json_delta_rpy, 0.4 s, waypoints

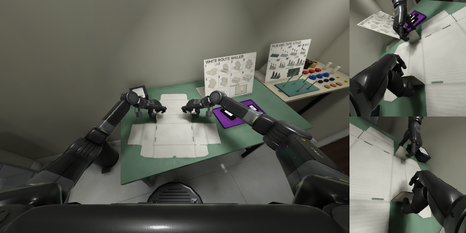R 549 -96 51, 5 13 -99, 36 92 14, 26, tips 16 18 106, 16 75 108, 6 43 74, -10 40 66, -21 39 60. L 545 104 51, 5 -13 -99, -38 91 -14, 26, tips 16 -18 107, 16 -75 108, 6 -43 74, -10 -40 66, -21 -39 60. Base. Head 0 52. Camera 71 0 643, 62 0 -79, 0 -100 0

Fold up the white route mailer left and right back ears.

{"right": {"position": {"x": 0.5, "y": -14.8, "z": -2.9}, "rotation": {"roll": -0.1, "pitch": 0.2, "yaw": 0.1}, "thumb": {"thumb_x": -0.8, "thumb_y": -0.7, "thumb_z": 0.2}, "index": {"index_x": -0.2, "index_y": -0.2, "index_z": 0.2}, "middle": {"middle_x": 0.0, "middle_y": 0.0, "middle_z": 0.2}, "ring": {"ring_x": -0.1, "ring_y": 0.1, "ring_z": 0.5}, "little": {"little_x": 0.4, "little_y": 0.0, "little_z": 0.0}}, "left": {"position": {"x": 0.4, "y": 14.1, "z": -0.6}, "rotation": {"roll": 0.0, "pitch": 0.1, "yaw": 0.0}, "thumb": {"thumb_x": 0.1, "thumb_y": -0.1, "thumb_z": 0.0}, "index": {"index_x": -0.2, "index_y": 0.2, "index_z": 0.2}, "middle": {"middle_x": 0.0, "middle_y": 0.0, "middle_z": -0.6}, "ring": {"ring_x": -0.1, "ring_y": 0.0, "ring_z": 0.0}, "little": {"little_x": 0.7, "little_y": -0.5, "little_z": 0.3}}, "head": {"pan": 0.1, "tilt": 0.0}}
